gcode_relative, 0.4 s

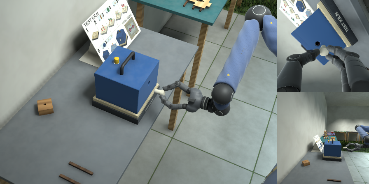R 734 -24 970, 95 26 -17, -30 64 -71, 18, tips 0 -20 176, 15 22 178, -15 20 178. Base. Camera 138 933 2164, 42 -54 -73, -75 -66 5

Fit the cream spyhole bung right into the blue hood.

G91 G1 X0.9 Y-23.9 Z-0.4 A0.7 B-8.6 C0.0 S3.3
M100 (thumb) 0.0 -1.2 0.2
M100 (index) 0.0 -1.1 -1.0
